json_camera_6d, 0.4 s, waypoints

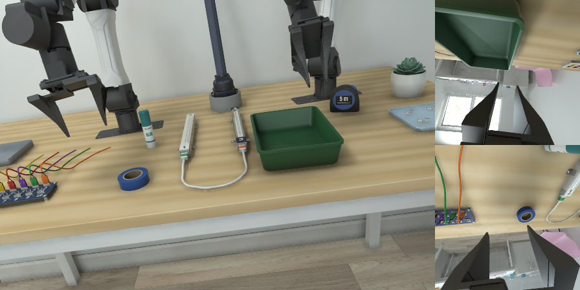R -274 -40 680, 31 95 4, 93 -31 17, 75. L 212 -138 697, 7 88 -47, 97 -17 -16, 33. Camera 317, -15 -90 -40
{"right": {"position": [-0.274, -0.040, 0.680], "rotation": [-0.175, 0.013, 0.984, 0.934, -0.313, 0.171], "gripper": 0.075}, "left": {"position": [0.212, -0.138, 0.697], "rotation": [0.223, 0.447, 0.866, 0.972, -0.168, -0.163], "gripper": 0.033}}

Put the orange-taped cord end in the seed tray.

{"right": {"position": [-0.274, -0.040, 0.680], "rotation": [-0.175, 0.013, 0.984, 0.934, -0.313, 0.171], "gripper": 0.075}, "left": {"position": [0.071, -0.081, 0.705], "rotation": [0.135, 0.161, 0.978, 0.983, -0.145, -0.112], "gripper": 0.030}}
